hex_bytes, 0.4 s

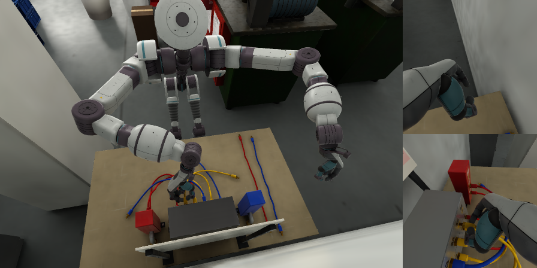R -49 927 247, 37 81 -46, -92 37 -8, 2, tips 24 41 133, 27 71 135, 9 56 79. L 600 868 328, -27 80 -54, -89 -42 -17, 16, tips 24 -33 133, 26 -84 135, 9 -54 93. Base. Camera 1069, 2 83 56, 100 -3 0

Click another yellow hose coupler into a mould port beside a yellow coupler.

8147F97FA800800800FEB800800800800800800800800800800800800800800800DD8800800800800800800800800800800800800
